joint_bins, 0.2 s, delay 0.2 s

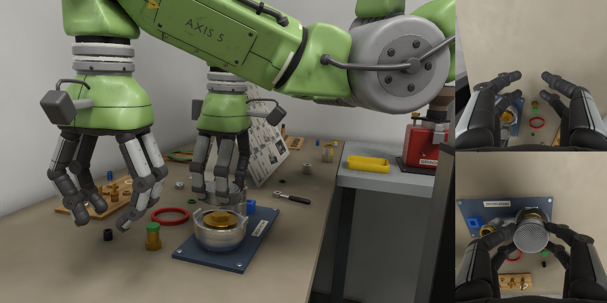R joints -48 -11 55 68 118 148 91, 363 102 106, 3 -1 -100, 25 97 -1, 45, tips 19 -31 147, 18 30 146, -18 31 146, -18 -32 146. L joints 11 -20 71 61 120 148 -77, 468 272 129, 0 0 -100, 100 -10 0, 32, tips 18 24 146, 18 -24 147, -18 -24 146, -18 24 147. Torso joints 795. Base. Camera 304 630 287, 9 -97 -22, -99 -10 3

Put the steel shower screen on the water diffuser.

128 129 127 128 128 128 128 61 128 128 128 128 128 128 128 128 128 128 128 128 128 128 128 127 129 127 129 64 128 128 128 128 128 128 128 128 128 128 128 128 128 128 128 128
